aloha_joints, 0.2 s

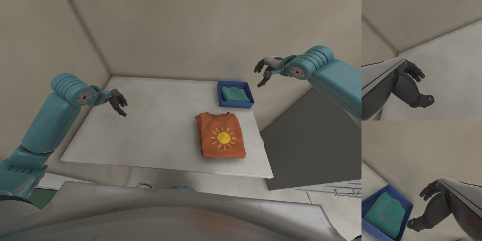R joints 69 54 -62 94 41 -55 44, 630 -318 1048, 27 0 -96, 96 0 27, 66, tips 15 6 125, 21 87 125, 4 88 126. L joints 20 43 -12 127 34 -94 57, 446 287 982, -1 -24 -97, -93 -36 10, 50, tips 15 -14 124, 21 -80 126, 4 -80 125. Torso joints 358. Base. Head 5 56. Camera 122 6 1401, 56 4 -83, 8 -100 0
[0.351, 0.758, -0.202, 2.212, 0.596, -1.646, 1.001, 0.53, 0.015, -0.014, 0.124, 0.021, -0.080, 0.126, 0.004, -0.080, 0.125, 1.196, 0.948, -1.082, 1.644, 0.716, -0.959, 0.774, 0.69, 0.015, 0.006, 0.125, 0.021, 0.087, 0.125, 0.004, 0.088, 0.126, 0.358, 0.000, 0.000, 0.000, 0.080, 0.980]

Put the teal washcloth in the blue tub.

[0.404, 0.755, -0.231, 2.235, 0.592, -1.690, 0.995, 0.62, 0.015, -0.010, 0.124, 0.021, -0.083, 0.126, 0.004, -0.083, 0.125, 1.206, 1.000, -1.064, 1.699, 0.757, -0.983, 0.761, 0.76, 0.015, 0.003, 0.125, 0.021, 0.091, 0.125, 0.004, 0.091, 0.126, 0.358, 0.000, 0.000, 0.000, 0.079, 0.980]
